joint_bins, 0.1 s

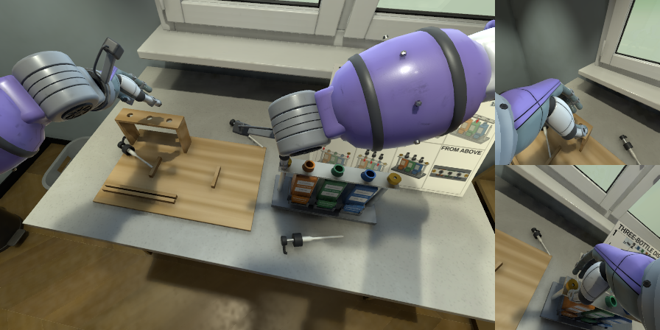R joints 121 27 -119 120 49 -81 121, 467 -69 167, -1 0 -100, 95 -30 -1, 32, tips 15 23 124, 24 71 126, 6 71 125, -10 41 64. L joints 68 64 -52 119 29 -67 114, 563 245 243, 44 -44 -78, -71 -71 0, 34, tips 15 -22 125, 24 -71 125, 7 -71 125, -10 -40 66. Torso joints 457. Base. Head 3 54. Camera 148 4 573, 58 3 -81, 5 -100 0

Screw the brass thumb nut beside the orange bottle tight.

134 138 119 130 119 161 95 86 128 128 128 128 128 128 128 128 128 128 128 128 128 128 128 128 128 128 128 91 128 128 128 128 128 128 128 128 128 128 128 128 128 128 128 128 128 128
